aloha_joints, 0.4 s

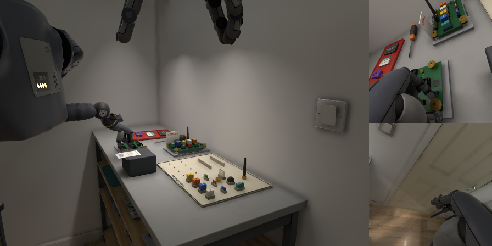R joints 118 73 -77 132 91 -95 58, 400 -270 454, 0 0 -100, 100 0 0, 96, tips 15 -12 123, 21 106 124, 4 106 125, -13 107 122, -28 104 102. L joints -52 19 49 120 33 -54 24, 185 567 44, 0 -1 -100, -68 -73 0, 14, tips 16 -25 125, 16 -65 125, 7 -44 66, -9 -40 58, -21 -39 53. Torso joints 820. Base. Camera 389 -574 414, 6 97 -21, 100 -6 0
[-0.908, 0.326, 0.861, 2.089, 0.573, -0.939, 0.418, 0.15, 0.016, -0.025, 0.125, 0.016, -0.065, 0.125, 0.007, -0.044, 0.066, -0.009, -0.040, 0.058, -0.021, -0.039, 0.053, 2.063, 1.282, -1.346, 2.296, 1.591, -1.658, 1.011, 1.00, 0.015, -0.012, 0.123, 0.021, 0.106, 0.124, 0.004, 0.106, 0.125, -0.013, 0.107, 0.122, -0.028, 0.104, 0.102, 0.820, 0.000, 0.000, 0.000]

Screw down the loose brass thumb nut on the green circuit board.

[-0.879, 0.305, 0.870, 2.113, 0.521, -0.993, 0.473, 0.17, 0.016, -0.025, 0.125, 0.016, -0.069, 0.125, 0.007, -0.044, 0.068, -0.009, -0.040, 0.060, -0.021, -0.039, 0.054, 2.063, 1.282, -1.346, 2.296, 1.590, -1.658, 1.010, 1.00, 0.015, -0.012, 0.123, 0.021, 0.106, 0.124, 0.004, 0.106, 0.125, -0.013, 0.107, 0.122, -0.028, 0.104, 0.102, 0.820, 0.000, 0.000, 0.000]
